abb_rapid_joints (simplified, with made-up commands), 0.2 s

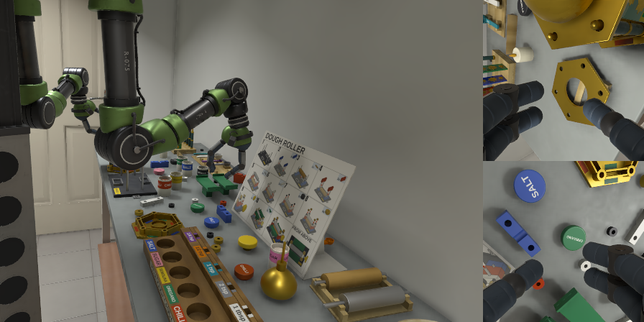R joints 9 -4 122 -16 -104 -135, 402 -266 155, -17 29 -94, -47 81 34, 32, tips 0 -25 145, 12 24 146, -12 24 146. L joints 39 0 112 5 -109 -57, 472 414 153, 67 -24 -71, -66 24 -71, 31, tips 0 25 145, 12 -24 146, -12 -24 146. Torso joints 761. Base. Camera -379 -850 456, 81 53 -26, 57 -82 10
T_ROB_R: MoveAbsJ [9.3,-4.4,121.6,-15.9,-103.8,-135.1], v10, fine, tool0;
T_ROB_R: g_MoveTo 31.8;
T_ROB_R: Set_thumb [0.0,-25.2,145.4];
T_ROB_R: Set_index [11.5,23.7,146.3];
T_ROB_R: Set_middle [-11.5,23.7,146.3];
T_ROB_L: MoveAbsJ [38.6,0.0,112.1,4.7,-109.4,-56.8], v10, fine, tool0;
T_ROB_L: g_MoveTo 31.5;
T_ROB_L: Set_thumb [0.0,24.6,145.5];
T_ROB_L: Set_index [11.5,-24.0,146.3];
T_ROB_L: Set_middle [-11.5,-24.0,146.3];
Set_torso [760.7];
Set_base [0.0,0.0,0.0];

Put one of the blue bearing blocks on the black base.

T_ROB_R: MoveAbsJ [8.9,-6.2,121.6,-16.1,-98.4,-138.1], v40, fine, tool0;
T_ROB_R: g_MoveTo 32.1;
T_ROB_R: Set_thumb [0.0,-24.8,145.5];
T_ROB_R: Set_index [11.5,24.4,146.4];
T_ROB_R: Set_middle [-11.5,24.4,146.4];
T_ROB_L: g_MoveTo 31.8;
T_ROB_L: Set_thumb [0.0,24.9,145.6];
T_ROB_L: Set_index [11.5,-24.3,146.4];
T_ROB_L: Set_middle [-11.5,-24.3,146.4];
Set_base [-0.1,0.2,0.0];
